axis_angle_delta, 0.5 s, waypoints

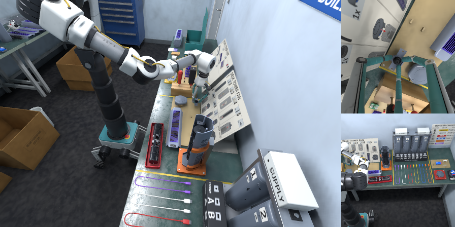R 608 52 53, -4 0 -100, -100 1 5, 26, tips 0 -25 200, 13 11 198, -14 10 199. Base. Camera 500 -735 754, -5 67 -74, 99 12 4

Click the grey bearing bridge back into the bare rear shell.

position: 0.1 0.0 2.7; rotation: -0.04 0.97 -0.26 0.2; gripper: 1.1; thumb: 0.0 1.4 -0.3; index: -0.5 -1.1 -0.3; middle: 0.6 -1.1 -0.3
base: 0.0 0.0 0.0
